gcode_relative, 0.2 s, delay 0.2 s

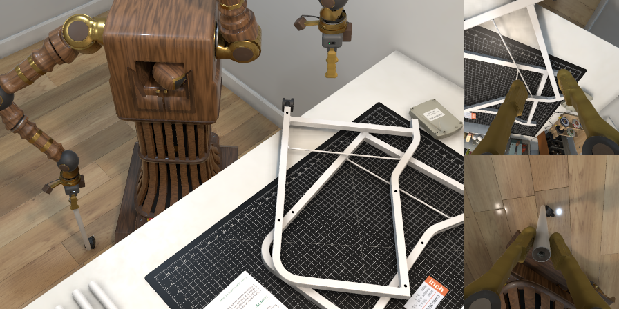R 243 -345 334, 10 -10 -99, -92 -38 -6, 18. L 238 470 1007, -1 14 -99, -99 11 2, 43. Camera 1299 252 1878, -65 -2 -76, -5 100 1

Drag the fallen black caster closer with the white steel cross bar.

T1 G91 G1 X-24.9 Y-1.3 Z-0.3 A0.2 B0.2 C0.0 S0.0
